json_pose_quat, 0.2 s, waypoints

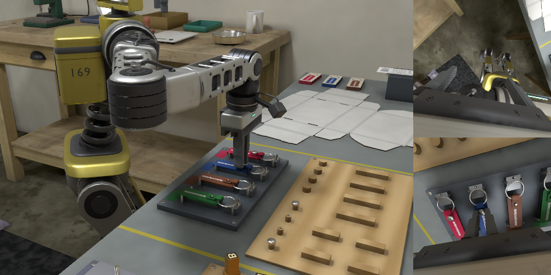R 247 -345 40, 0 0 -100, -67 -74 0, 14. L 180 214 303, 0 0 -100, 0 -100 0, 110. Base. Camera -52 -1162 457, 24 89 -39, 96 -26 0
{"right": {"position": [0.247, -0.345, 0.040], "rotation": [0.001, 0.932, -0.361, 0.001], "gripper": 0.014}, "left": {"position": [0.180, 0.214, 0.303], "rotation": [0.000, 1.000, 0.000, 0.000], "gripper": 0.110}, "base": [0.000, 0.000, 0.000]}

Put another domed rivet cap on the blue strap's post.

{"right": {"position": [0.247, -0.345, 0.038], "rotation": [0.001, 0.932, -0.362, 0.002], "gripper": 0.029}}
